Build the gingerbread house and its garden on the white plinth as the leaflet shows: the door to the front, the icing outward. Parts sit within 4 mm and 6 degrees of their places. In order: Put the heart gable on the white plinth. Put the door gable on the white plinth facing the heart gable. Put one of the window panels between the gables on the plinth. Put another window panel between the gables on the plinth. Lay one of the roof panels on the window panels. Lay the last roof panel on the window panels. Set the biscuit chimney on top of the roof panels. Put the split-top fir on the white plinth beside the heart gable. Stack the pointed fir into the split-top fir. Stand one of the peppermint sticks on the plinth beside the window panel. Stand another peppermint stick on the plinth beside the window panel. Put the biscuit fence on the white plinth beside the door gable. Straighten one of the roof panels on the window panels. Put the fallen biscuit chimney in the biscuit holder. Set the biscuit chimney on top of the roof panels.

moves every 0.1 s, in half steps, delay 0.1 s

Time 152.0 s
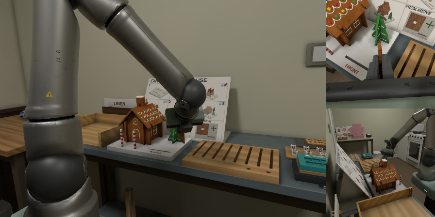C510 R510548425488562578598496519006e450453367

R458504498498462499500
R464504500499464497500
R465504503499464497500
R468506506499464497500
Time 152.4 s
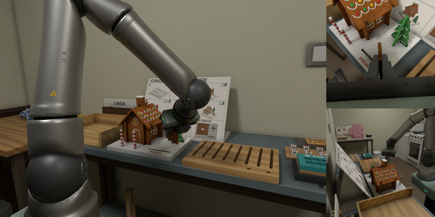C510 R501549425468563571589494545006e451455375

R469510508498464499500
R473510510500462500500e510518556
R476510513501462498500e508520556
R478510514499464497500e508518549
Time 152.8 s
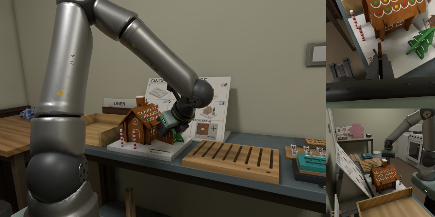C510 R495551427450564558572494569006e453459387

R482512515499464497500e509520546
R486516514499466497500e511522546
R489516513498470499500e511522542
R493518508500480500500
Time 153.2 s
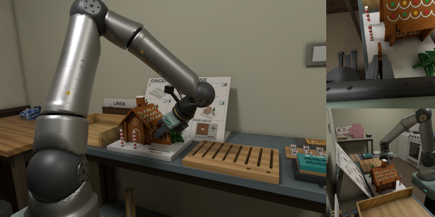C510 R491554430438566542551493586006e455463397

R499520504500490500500
R500512500
R500504500
hold
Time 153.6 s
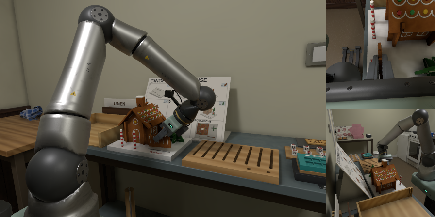C510 R491558431435566537545493589006e457465399

hold
R500506500
R498512499
R497514501
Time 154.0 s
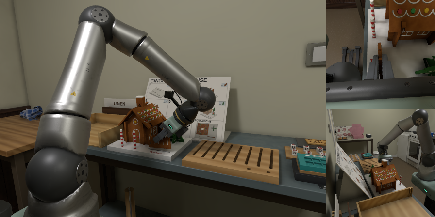C510 R490559431435566537545493589006e457466400

R498510499501500498500
R496506499
R492504499500500500500
R496504501498500506500
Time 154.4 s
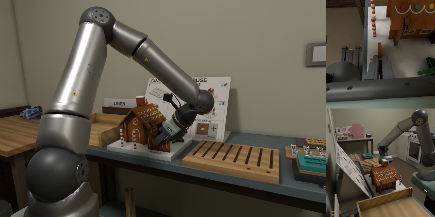C510 R489561431435566538545493589006e457466400

R497506501497500509500
R499508502496500511500
R501508503495500513500
R502508501e521510505
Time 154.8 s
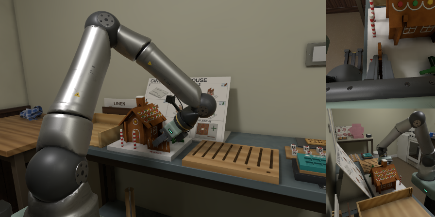C510 R490562431430562536546499589006e460469405

R502508501e517500493
Re508498494
hold
hold
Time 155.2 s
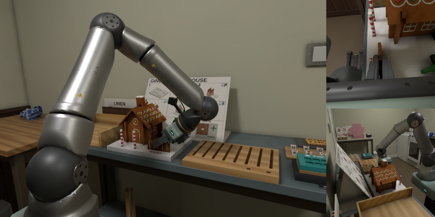C510 R490563431430561536545500589006e462469404

R502502501500500500510
hold
hold
hold
R503492499
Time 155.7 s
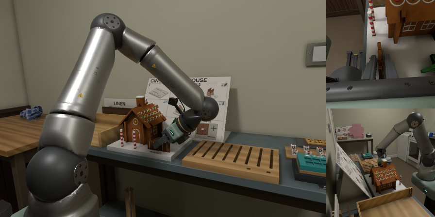C510 R490563431430561536545500589016e463469404

R508478494
R515458488e500478464
R521438482e501468443
R519422475500500500540
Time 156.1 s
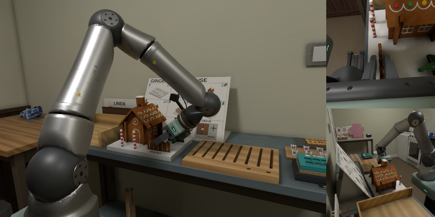C510 R493556429430561536545500589016e463464396

R513412469500500500540
R508416465500500500536
R504428465
R506438472
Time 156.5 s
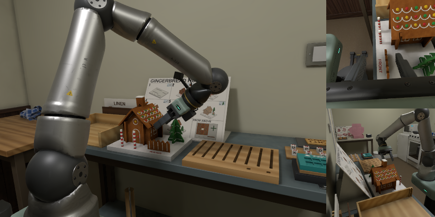C510 R496536421430562536546500589060e459457381

R514440477
R517448481
R512460485
R505476491
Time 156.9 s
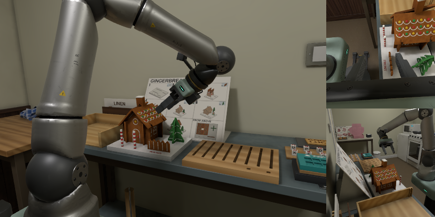C510 R498525417430562536546500589060e458456375

hold
hold
hold
R500500500
R497500501500500500493
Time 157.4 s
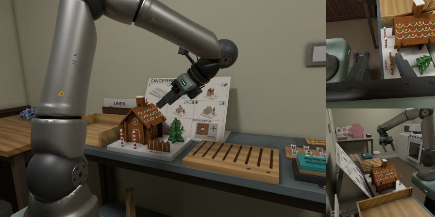C510 R499523416430562536546500589060e458455375

R488500511499504502500e492498499
R474502519496510505500
R466504524490518509493
R463502525486524514500
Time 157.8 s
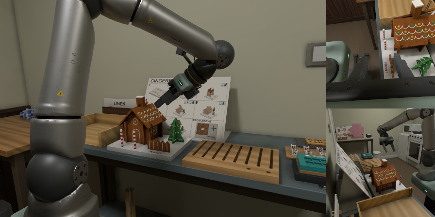C510 R495524419430561538550503586046e455454371

R465502526486528516493
R469504523486528516500
R469504521486528516493
R471504522484530516500
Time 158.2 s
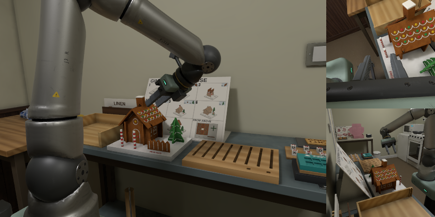C510 R486525425432556547567522570032e452453363

R472504520484530516493
R474504520486528516500
R474504519486528514493
R475504517485528514500
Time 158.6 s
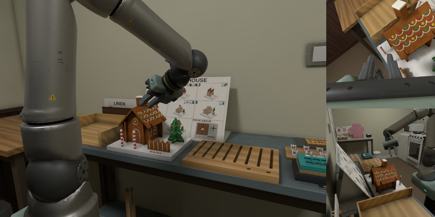C510 R481526429436555555577536553018e451452352

R475504517486528516500
R476506519486530516500
R478506515486530516500
R479506516486528516500
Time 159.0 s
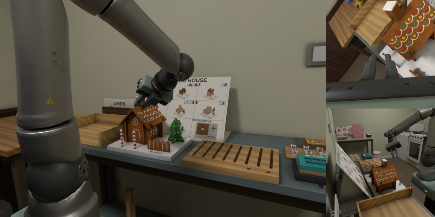C510 R475527433444554563581553527018e450452342

R479508518484528516497
R479508516485528514500
R480508514486528514500
R481508517486528516500
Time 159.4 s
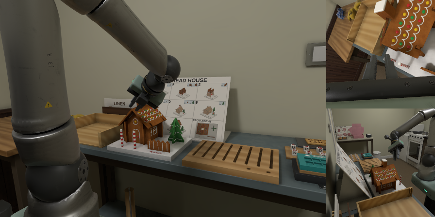C510 R471528437451555567578563505015e448453335

R483510517486528516500
R486510516486528514500
R485514518490520509500
R483518524494510504500
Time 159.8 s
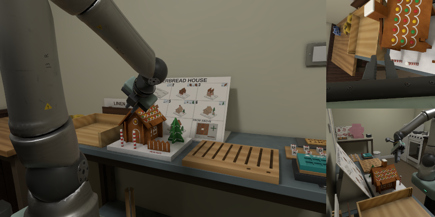C510 R467531441459557571569571483015e447454333

R484520526
R488518521
R493512513
hold
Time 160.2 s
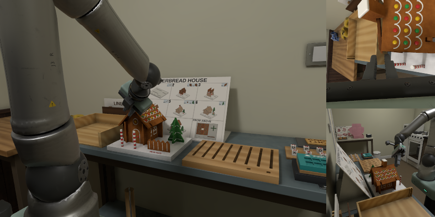C510 R464535446460558571567571480015e448453338

hold
hold
R497506509
R493514519500502500500
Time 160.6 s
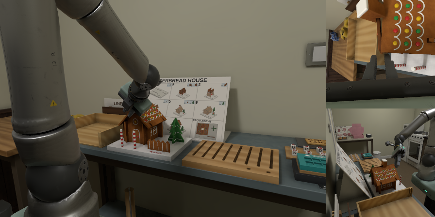C510 R464536447460558571568571480015e448453340

R489520526
R487522525
R487520525
R489516519
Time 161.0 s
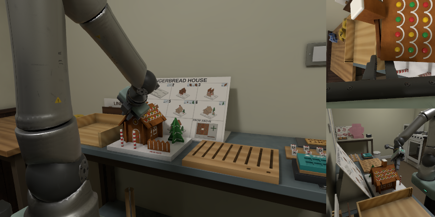C510 R461541453461558571567571479015e448452347

hold
R499502502
hold
R500500500500500500494
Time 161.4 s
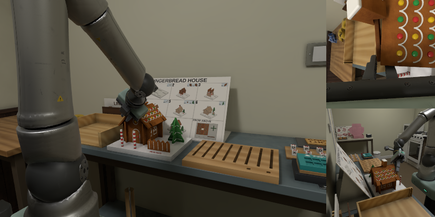C510 R460541453461558571567571479015e448452349

R500500500
R500500500500500500497
hold
R500500500500500500497
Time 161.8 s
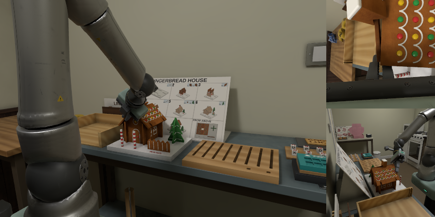C510 R460541453461558571567571479006e448452349

hold
hold
R500500500500500500504
hold
hold
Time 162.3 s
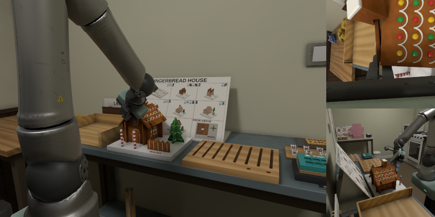C510 R460541453461558571567571479006e448452349

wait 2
R498498499
R497498501503502499500
R496498501505504498500
R496498499505506498500
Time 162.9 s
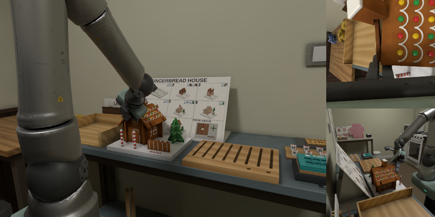C510 R460541454463558573568571479006e448452347

R499500497504506499500
R498500499503504499500
R500498500500504500500
R500498500497504501500
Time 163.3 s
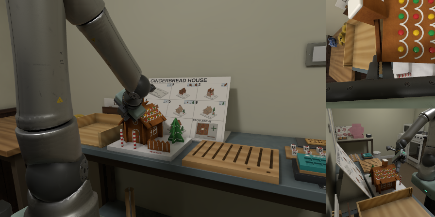C510 R459541453466557575567570477006e448452345

R500500500497506503500
R500500500495506502500
R500498500495504502500
R500498500495504502500
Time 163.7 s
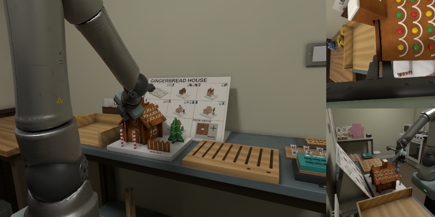C510 R459541453467559574565571472006e448452344

hold
R500500500497504501500
hold
R499500497497500501500
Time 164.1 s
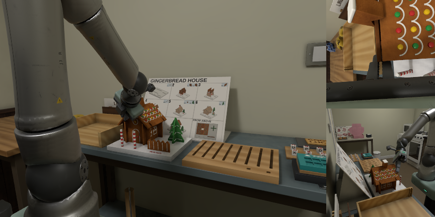C510 R459541453469560573563571468006e448452343

R499502497
hold
R498500499
R498500499
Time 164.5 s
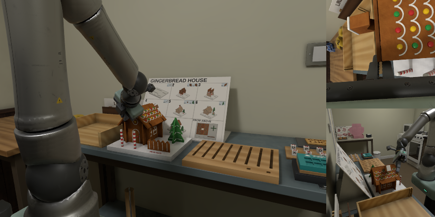C510 R459541453469561573563571468006e448452343

hold
hold
hold
hold
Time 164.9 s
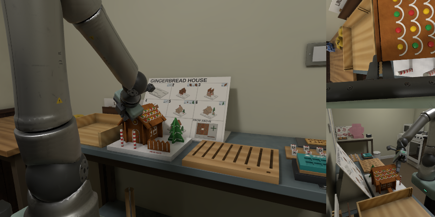C510 R459541453469561573563571468006e448452343

R497502501
hold
hold
hold
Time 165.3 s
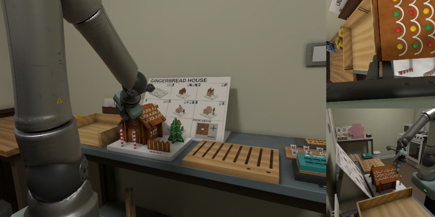C510 R459541453469561573563571468006e448452343

R498500499500498500510
hold
hold
hold
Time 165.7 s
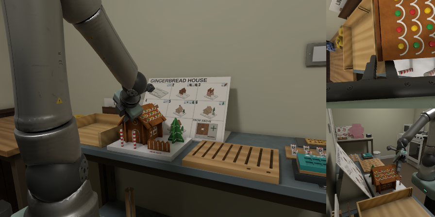C510 R459541453468561573563571469016e448452343

hold
R502494488
R504486476499502502500
R499484474495510502500
R495488479487518502500
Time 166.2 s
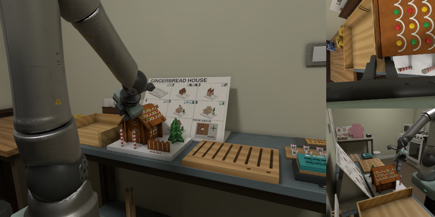C510 R459539449469561573562571467016e447453336

R491490484482524502500
R488492492482526504500
R486494497480528503500
R485494499480530503500
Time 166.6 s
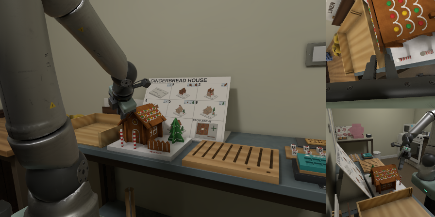C510 R457537447481570569553567447016e441454330

R485494505480530503500
R486496510479530505500
R487500512479528505500
R488500515480528503500
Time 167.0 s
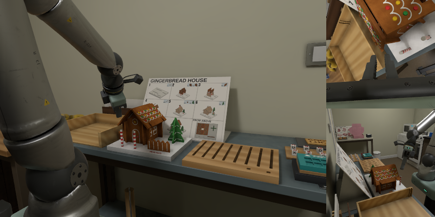C510 R453536448495581558534556425016e433454334

R489502519480530503500
R488504523479530505500
R488506528479528505500
R491506531480528503500
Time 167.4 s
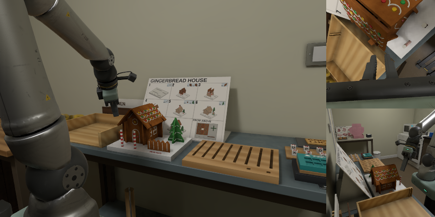C510 R451537453503589546517545412016e432453344

R493508532480528503500
R494510534480530503522
R497512539480530503500
R497514539479528505500
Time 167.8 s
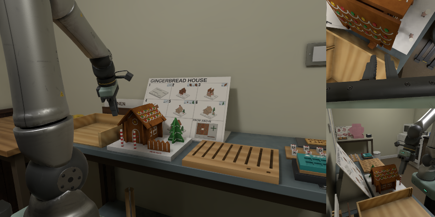C510 R449539460509595530496530405037e442452360

R499516540480528503500
R501520540480528503500
R501524540480528503500
R503528539480528503500
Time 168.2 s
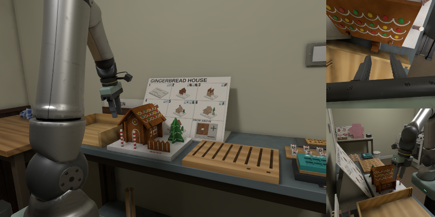C510 R449543469510599512474514404038e455456380

R505534534482528502500
R506538525484524503500
R504536514490514503500
R502530505
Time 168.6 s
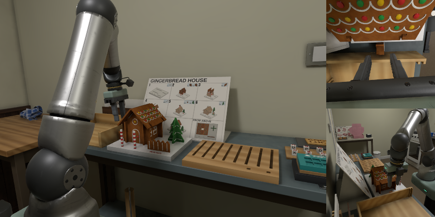C510 R450550476509600496456501410038e461463394

R502514501500502500500
R501504498
hold
R500500500
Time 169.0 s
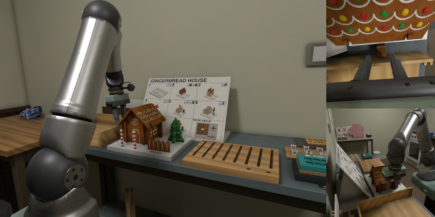C510 R451553476509600495454500411038e461463395

R500502500
R501510498
R501522496
R503532497
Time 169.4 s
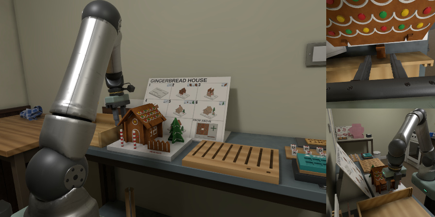C510 R451557475509600496454500411038e461464396

R503536499
R503538499501500498500
R505536498
R505530498500500500500
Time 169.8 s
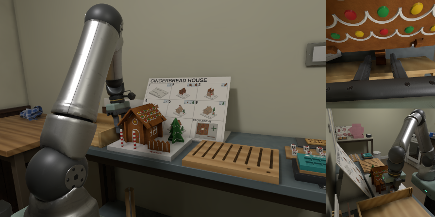C510 R452564475510599496454501411038e462465398

R503524499
R500514500
hold
hold
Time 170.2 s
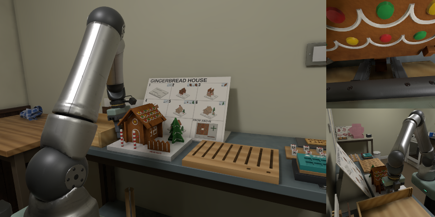C510 R452567475509599496455500411038e462466399

R500498500500500500493
hold
R500500500500500500493
hold
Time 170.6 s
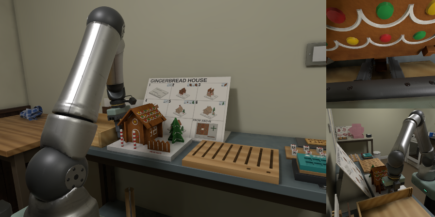C510 R452567475509599496455500411024e462466399

R500500500500500500493
hold
hold
hold
R500486500500500500493
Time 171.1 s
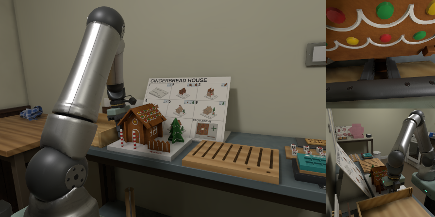C510 R452567475509599496455500411021e462466399

R497470501500500500504
R497458501
R500452500e500490483
R501440498e499490478
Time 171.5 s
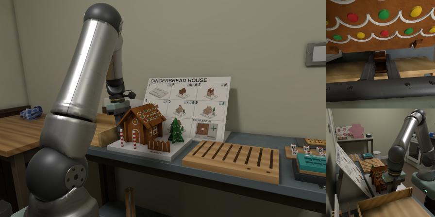C510 R451559475509599496455500411021e461464396

R503428499
R503418497503502503500
R509414493507504505500
R521414482516510510500
